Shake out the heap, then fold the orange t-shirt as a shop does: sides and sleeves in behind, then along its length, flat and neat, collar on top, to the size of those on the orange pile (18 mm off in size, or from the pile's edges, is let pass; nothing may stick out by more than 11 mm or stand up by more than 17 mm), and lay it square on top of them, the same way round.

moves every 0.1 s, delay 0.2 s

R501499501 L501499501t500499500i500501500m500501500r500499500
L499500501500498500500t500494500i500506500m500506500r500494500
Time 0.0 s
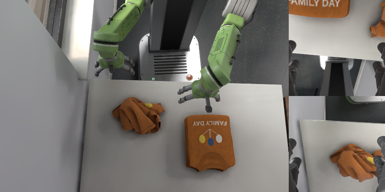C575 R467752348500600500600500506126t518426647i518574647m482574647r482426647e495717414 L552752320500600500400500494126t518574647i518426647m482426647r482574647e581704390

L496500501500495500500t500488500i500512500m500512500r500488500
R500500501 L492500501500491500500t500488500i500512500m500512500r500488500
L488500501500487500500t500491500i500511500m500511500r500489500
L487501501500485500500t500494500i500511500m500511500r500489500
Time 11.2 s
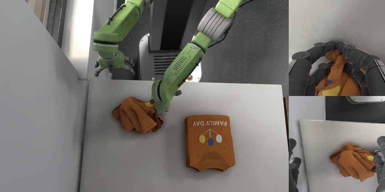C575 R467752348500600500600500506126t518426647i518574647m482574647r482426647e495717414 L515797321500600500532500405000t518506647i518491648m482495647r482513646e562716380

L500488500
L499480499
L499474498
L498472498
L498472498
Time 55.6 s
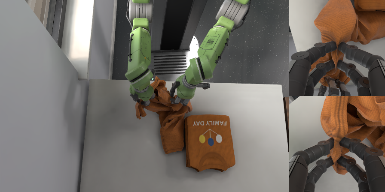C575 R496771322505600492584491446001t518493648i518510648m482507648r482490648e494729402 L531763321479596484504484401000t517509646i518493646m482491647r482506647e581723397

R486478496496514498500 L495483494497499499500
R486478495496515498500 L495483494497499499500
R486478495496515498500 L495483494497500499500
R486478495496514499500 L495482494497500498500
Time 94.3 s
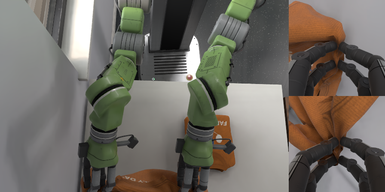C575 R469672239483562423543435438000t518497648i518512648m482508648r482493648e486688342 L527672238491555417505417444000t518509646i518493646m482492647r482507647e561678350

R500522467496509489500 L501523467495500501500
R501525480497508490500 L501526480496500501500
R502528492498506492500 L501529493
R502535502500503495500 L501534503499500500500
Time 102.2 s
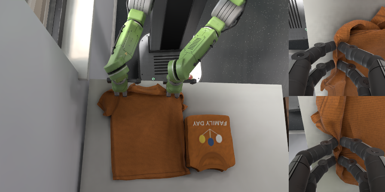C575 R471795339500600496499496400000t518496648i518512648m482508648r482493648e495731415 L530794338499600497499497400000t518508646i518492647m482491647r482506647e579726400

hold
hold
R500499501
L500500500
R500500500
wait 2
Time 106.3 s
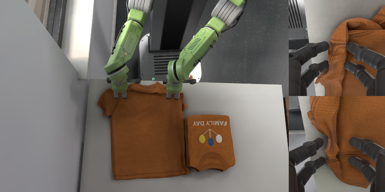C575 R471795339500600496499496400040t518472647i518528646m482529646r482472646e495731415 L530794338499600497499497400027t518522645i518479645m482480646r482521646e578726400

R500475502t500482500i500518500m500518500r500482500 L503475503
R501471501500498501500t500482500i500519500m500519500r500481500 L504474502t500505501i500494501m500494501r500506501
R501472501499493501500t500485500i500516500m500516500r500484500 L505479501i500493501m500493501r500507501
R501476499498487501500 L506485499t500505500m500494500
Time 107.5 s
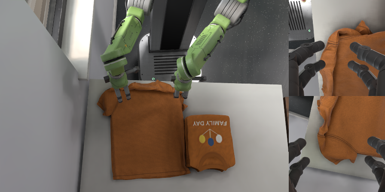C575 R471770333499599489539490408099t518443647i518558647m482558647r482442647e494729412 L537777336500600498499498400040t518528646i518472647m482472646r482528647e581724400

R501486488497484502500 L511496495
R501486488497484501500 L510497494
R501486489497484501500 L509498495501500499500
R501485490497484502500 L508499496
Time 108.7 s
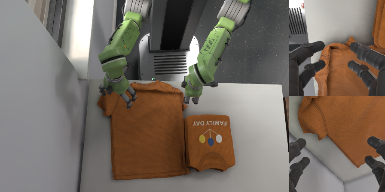C575 R472753319498597477589490455099t518443647i518558647m482558647r482442647e491725402 L547775330500600500499500400040t518528646i518472647m482472646r482528647e583723398

R502487490497485504500 L506499498
R503487490496485504500 L505500498
R503487491496485504500 L505499497
R503488491497484504500 L505499498
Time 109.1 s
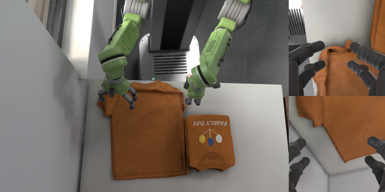C575 R473748315499596471597494476099t518443647i518558647m482558647r482442647e491723399 L549775329500600500499500400040t518528646i518472647m482472646r482528647e583723398

R503488490497484505500 L505499498
R503488490496485505500 L505500499
R503488490496485504500 L504500499
R503489491497486504500 L503500499
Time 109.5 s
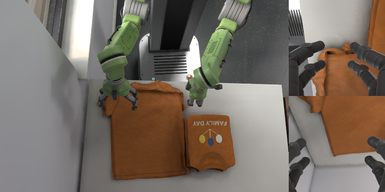C575 R474743310500594467600500499099t518443647i518558647m482558647r482442647e490722396 L551775327500600500499500400040t518528646i518472647m482472646r482528647e583722397

R502491493498489503500 L503499499
R502494496498492502500
hold
R501499500
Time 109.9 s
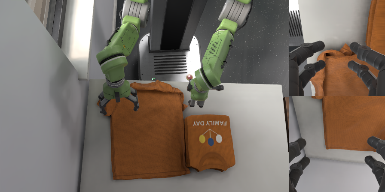C575 R475739306502593463598505517099t518443647i518558647m482558647r482442647e490721394 L552775327500600500499500400040t518528646i518472647m482472646r482528647e583722397

hold
hold
L500503500500499501500t500496500i500505500m500504500r500495500
L500508499500498501500t500495500
L499513498500497500500m500504500
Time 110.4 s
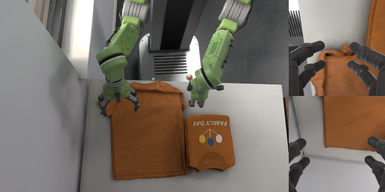C575 R475739306502593463598505519099t518443647i518558647m482558647r482442647e490720393 L552775327500600500499500400040t518528646i518472647m482472646r482528647e584722397

L498516498499496500500t500495499i500508498m500508498r500492498
L498517497499495500500t500499500i500501500m500501500r500499500
L498518498500495500500
L498518497500496500500m500498501r500503501
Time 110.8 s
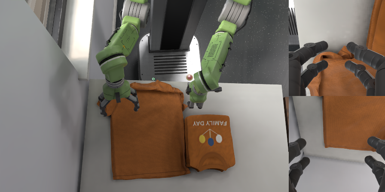C575 R475739306502593463598505519099t518443647i518558647m482558647r482442647e490720393 L552781326500600500504500400027t518522646i518479646m482479646r482521646e583723396

L499518498499496500500
L499517498499495501500i500499500
L498517498500495501500
L498514498
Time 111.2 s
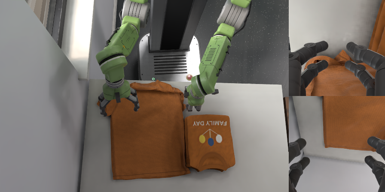C575 R475739306502593463598505519099t518443647i518558647m482558647r482442647e490720393 L551789324500600500510500400029t518523646i518478647m482477646r482523647e583724395

L499510499499498500500
L500505500
hold
R501499502 L501499501500500500500
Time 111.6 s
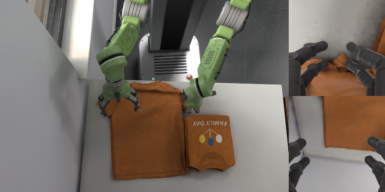C575 R475739306502593463598505519099t518443647i518558647m482558647r482442647e490720393 L550794323500600500515500401029t518523646i518477647m482477646r482523647e582725394

hold
hold
L501501501
L501503501
L500504501
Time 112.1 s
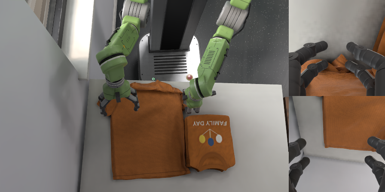C575 R475739306502593463598505519099t518443647i518558647m482558647r482442647e490720393 L550794323500600500515500401029t518523646i518477647m482477646r482523647e582725394

L500504501
L500504501
L501504501
L501504501
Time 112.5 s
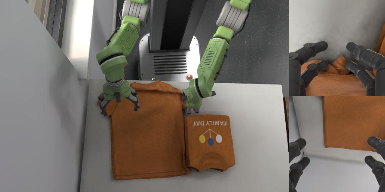C575 R475739306502593463598505519099t518443647i518558647m482558647r482442647e490720393 L550796323500600500515500401029t518523646i518477647m482477646r482523647e582725393

L501503501
L500503500
L501505501
L501499501
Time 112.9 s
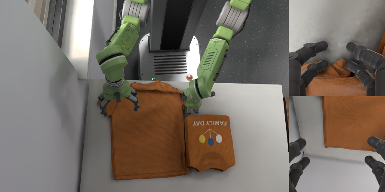C575 R475739306502593463598505519099t518443647i518558647m482558647r482442647e490720393 L550798323500600500515500401029t518523646i518477647m482477646r482523647e582725393

hold
Lm500499501
hold
hold
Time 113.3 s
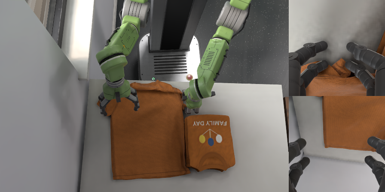C575 R475739306502593463598505519099t518443647i518558647m482558647r482442647e490721393 L550798323500600500515500401029t518523646i518477646m482477646r482523647e582725393

hold
Lt500498500i500503500m500503500r500497500
Lt500496500i500505500m500505500r500495500
Lt500496500m500505500r500495500
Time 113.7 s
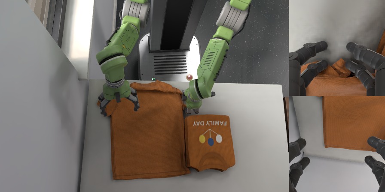C575 R475739306502593463598505519099t518443647i518558647m482558647r482442647e490720393 L550798323500600500515500401029t518523646i518477647m482477647r482523647e582725393

Lt500496500i500505500m500505500r500495500
Lt500496500i500505500m500505500r500495500
Lt500496500i500505500m500505500r500495500
Lt500496500i500505500m500505500r500495500
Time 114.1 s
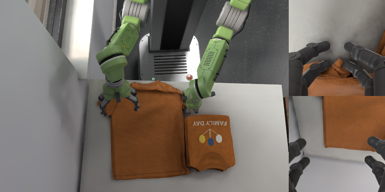C575 R475739306502593463598505519099t518443647i518558647m482558647r482442647e490720393 L550798323500600500515500401021t518518646i518482647m482482647r482518647e582725393

Lt500496500i500505500m500505500r500495500
Lt500496500i500505500m500505500r500494500
Lt500496500i500505500m500505500r500494500
Lt500496500i500505500m500505500r500494500
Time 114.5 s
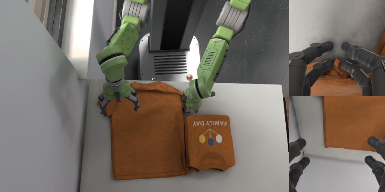C575 R475739306502593463598505519099t518443647i518558647m482558647r482442647e490720393 L550798323500600500515500401010t518513646i518487647m482487647r482513647e582725393

Lt500496500i500505500m500505500r500494500
Lt500496501i500505500m500506500r500494500
Lt500496500i500505500m500507499r500493499
Lt500495500i500506500m500503499r500493499
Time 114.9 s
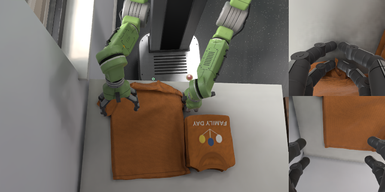C575 R475739306502593463598505519099t518443647i518558647m482558647r482442647e490720393 L550797323500600500515500401000t518508646i518493647m482491647r482508648e582725393

Lt500493499i500506499r500496498
hold
Lt500492496i500513494m500514495r500486494
Lt501484491i500524486m500526487r500474486
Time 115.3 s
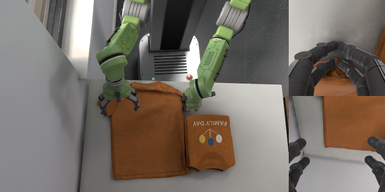C575 R475739306502593463598505519099t518443647i518558647m482558647r482442647e490720393 L550797323500600499515500401000t518506648i518494649m482490648r482507649e582725393

Lt501477485i500535477m500536478r500464477
Lt500475484i500537474m500538475r500461474
L503498502500499500500t500476485i500537475
L505495503500498500500
L508491504500498500500
L510490506501498500500
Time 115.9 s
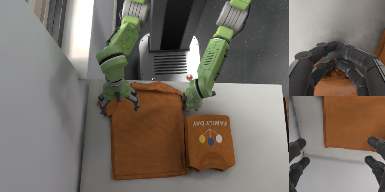C575 R475739306502593463598505519099t518443647i518558647m482558647r482442647e490721393 L551797323500600500515500401000t518504647i518495648m482491648r482506648e582725393

L510492506501497499500
L510495506500497499500
L510497506500497500500
L511499507500496500500
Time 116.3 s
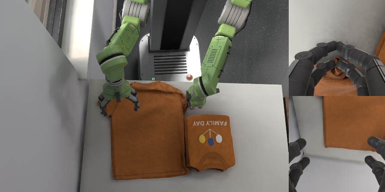C575 R475739306502593463598505519099t518443647i518558647m482558647r482442647e490720393 L554794325500600500519500402000t518504647i518495648m482491648r482506648e584726396

L511500507500496500500
L512501508500496500500
L512501509500496500500
L512502510500496500500
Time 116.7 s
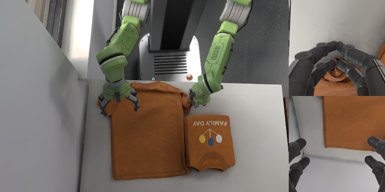C575 R475739306502593463598505519099t518443647i518558647m482558647r482442647e490720393 L559793328500600500524500403000t518504647i518495648m482491648r482506648e586727399

L512503510500497500500
L511504509500497500500
L509504508500497500500
L507503506
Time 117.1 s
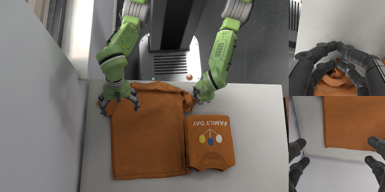C575 R475739306502593463598505519099t518443647i518558647m482558647r482442647e490720393 L564795332500600500530500404000t518504647i518495648m482491648r482506648e589728405

hold
L501500501
hold
hold
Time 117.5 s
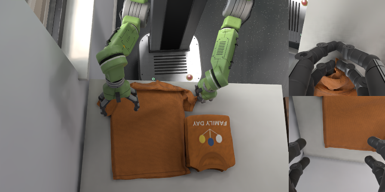C575 R475739306502593463598505519099t518443647i518558647m482558647r482442647e490720393 L565796333500600500531500405000t518504647i518495648m482491648r482506648e589728406

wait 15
L502500503
L504500506500501500500
L507499509500502500500
L508499511500502499500
L509499511500503499500
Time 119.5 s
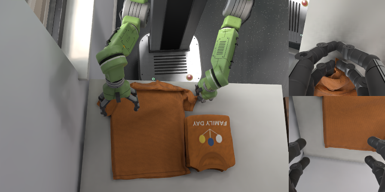C575 R475739306502593463598505519099t518443647i518558647m482558647r482442647e490720393 L566796334500600500531500405000t518504647i518495648m482491648r482506648e590728407

L509499512500503500500
L509498511500503500500
L509499511500503500500
L507500509
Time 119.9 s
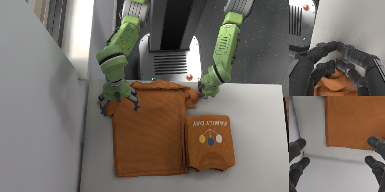C575 R475739306502593463598505519099t518443647i518558647m482558647r482442647e490720393 L569795338500600500527500404000t518504647i518495648m482491648r482506648e591728412

L505500507500502500500
hold
L502499502
hold
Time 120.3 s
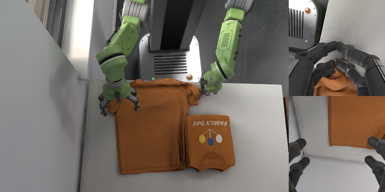C575 R475739306502593463598505519099t518443647i518558647m482558647r482442647e490720393 L572795342500600500524500403000t518504647i518495648m482491648r482506648e592728416

hold
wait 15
R502504499t500496500i500504500m500504500r500496500 Lt500479487i500534477m500536478r500464477
R504510498501501500500t500490500i500510500m500509500r500490500 L500499501t500493493i500517488m500519488r500482488
R507516495501502499500t500486500i500515500m500514500r500485500 L500498501t500513499i500491497m500494497r500508497
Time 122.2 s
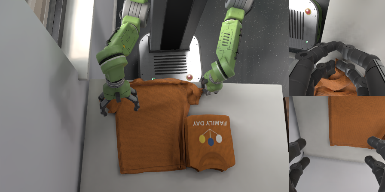C575 R475739306502593463598505519099t518443647i518558647m482558647r482442647e490720393 L572795342500600500523500403000t518504647i518495648m482491648r482506648e592728416

R509520493501503499500t500487500i500513500m500513500r500487500 L500497501t500522500i500477499m500481499r500521499
R510522492502503499500 L501496500m500478500r500524499
R510522492502503499500 L501495500t500514501m500482501r500520501
R511522491502502499500 L500495500m500493500r500508500
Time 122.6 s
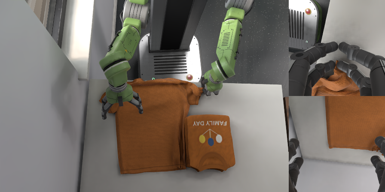C575 R477745304502593464599504516126t518429647i518572647m482571647r482428647e490722393 L572795342500600500523500403008t518514645i518490645m482488645r482511645e592728416

R511521490502502499500 L500494501500501500500m500499500
R512520489502502499500 L499493501500502500500r500499500
R512519488502502500500 L499492500500503500500
R513520488502502500500 L499490500
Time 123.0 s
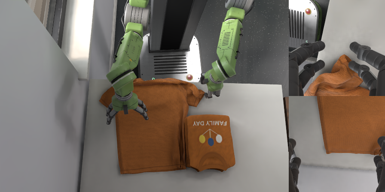C575 R482755300502595468599502513126t518425647i518574647m482574647r482426647e491724391 L572793342500600500523500403039t518528646i518473647m482471646r482529646e592728416

R513519487502502500500 L499489499500502500500
R513519487502502499500 L499489499500502500500
R512519488502502499500 L499488499500502500500
R511520489502502499500 L498487499499502501500
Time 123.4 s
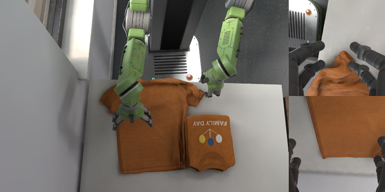C575 R487763294501596471599502510126t518425647i518574647m482574647r482426647e492724387 L572789341500600500519500402040t518528646i518472647m482472646r482528646e592727416

R510520489502502500500 L497488499500502501500
R509520490502502500500 L497488499500503500500
R508521492 L497487497500504500500
R507523493501501499500 L494487496500505500500
